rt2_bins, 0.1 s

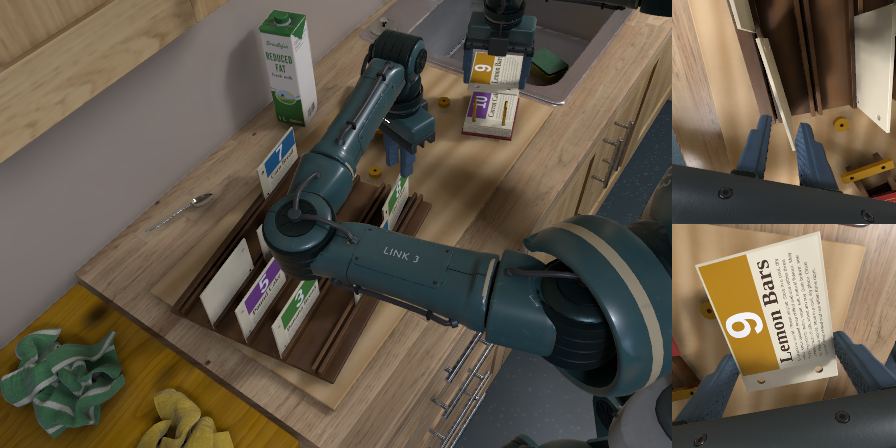R 598 -67 121, -1 2 -100, -66 -75 -1, 89. L 474 201 139, 1 0 -100, 98 21 1, 24. Base. Camera -187 559 878, 61 -22 -76, -43 -90 -8

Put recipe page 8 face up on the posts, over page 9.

0 128 128 128 127 127 127 62 128 128 128 128 128 160 198 128 128 128
